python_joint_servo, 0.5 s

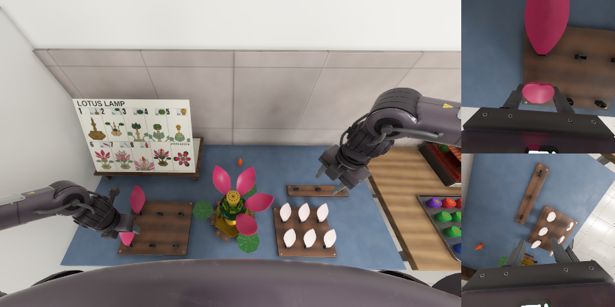R joints 124 66 -135 123 -72 4 21, 384 -300 230, 0 0 -100, -86 -51 0, 52. L joints 77 83 -123 115 -47 -19 114, 284 369 47, 0 0 -100, -1 -100 0, 58. Torso joints 832. Base. Head 0 54. Camera 127 0 741, 58 0 -81, 0 -100 0
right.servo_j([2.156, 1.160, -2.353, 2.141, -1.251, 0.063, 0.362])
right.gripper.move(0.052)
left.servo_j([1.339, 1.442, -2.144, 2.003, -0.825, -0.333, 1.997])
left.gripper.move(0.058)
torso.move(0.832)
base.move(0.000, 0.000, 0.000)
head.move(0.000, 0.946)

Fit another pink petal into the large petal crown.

right.servo_j([2.156, 1.159, -2.353, 2.140, -1.250, 0.063, 0.362])
left.servo_j([1.425, 1.536, -2.039, 2.160, -1.045, -0.331, 1.940])
left.gripper.move(0.048)
head.move(0.002, 0.946)
